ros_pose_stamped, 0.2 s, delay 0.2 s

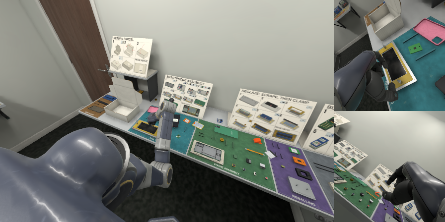R 430 -283 174, 64 51 -57, 45 35 82, 9, tips 15 30 125, 16 63 125, 6 44 74, -10 40 66, -21 39 60. L 458 447 101, 15 -1 -99, 24 -97 5, 25, tips 16 -19 107, 17 -75 107, 7 -43 74, -10 -40 66, -21 -39 60. Base. Head 40 40. Camera 98 54 663, 58 49 -64, 64 -77 0
right_pose: {position: {x: 0.4298, y: -0.2829, z: 0.1742}, orientation: {x: 0.388, y: 0.797, z: 0.416, w: 0.200}}
right_gripper: {position: 0.0087}
right_thumb: {thumb_x: 0.0148, thumb_y: 0.0298, thumb_z: 0.1246}
right_index: {index_x: 0.0156, index_y: 0.0635, index_z: 0.1251}
right_middle: {middle_x: 0.0062, middle_y: 0.0436, middle_z: 0.0738}
right_ring: {ring_x: -0.0098, ring_y: 0.0401, ring_z: 0.0656}
right_little: {little_x: -0.0213, little_y: 0.0393, little_z: 0.0597}
left_pose: {position: {x: 0.4582, y: 0.4470, z: 0.1012}, orientation: {x: 0.989, y: 0.125, z: 0.072, w: 0.014}}
left_gripper: {position: 0.0250}
left_thumb: {thumb_x: 0.0163, thumb_y: -0.0190, thumb_z: 0.1066}
left_index: {index_x: 0.0169, index_y: -0.0746, index_z: 0.1071}
left_middle: {middle_x: 0.0066, middle_y: -0.0435, middle_z: 0.0738}
left_ring: {ring_x: -0.0099, ring_y: -0.0404, ring_z: 0.0660}
left_little: {little_x: -0.0213, little_y: -0.0388, little_z: 0.0597}
base: {forward: 0.0000, left: 0.0000, turn_left: 0.000}
head: {pan: 0.699, tilt: 0.699}

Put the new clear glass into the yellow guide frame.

right_pose: {position: {x: 0.4301, y: -0.2843, z: 0.1739}, orientation: {x: 0.389, y: 0.797, z: 0.417, w: 0.200}}
right_gripper: {position: 0.0083}
right_thumb: {thumb_x: 0.0146, thumb_y: 0.0299, thumb_z: 0.1246}
right_index: {index_x: 0.0154, index_y: 0.0633, index_z: 0.1250}
right_middle: {middle_x: 0.0058, middle_y: 0.0435, middle_z: 0.0737}
right_ring: {ring_x: -0.0098, ring_y: 0.0402, ring_z: 0.0657}
right_little: {little_x: -0.0207, little_y: 0.0395, little_z: 0.0592}
left_pose: {position: {x: 0.4584, y: 0.4459, z: 0.1015}, orientation: {x: 0.990, y: 0.124, z: 0.072, w: 0.013}}
left_gripper: {position: 0.0253}
left_thumb: {thumb_x: 0.0165, thumb_y: -0.0189, thumb_z: 0.1067}
left_index: {index_x: 0.0170, index_y: -0.0742, index_z: 0.1070}
left_middle: {middle_x: 0.0066, middle_y: -0.0434, middle_z: 0.0738}
left_ring: {ring_x: -0.0100, ring_y: -0.0407, ring_z: 0.0661}
left_little: {little_x: -0.0210, little_y: -0.0388, little_z: 0.0597}
base: {forward: -0.0063, left: 0.0408, turn_left: 0.034}
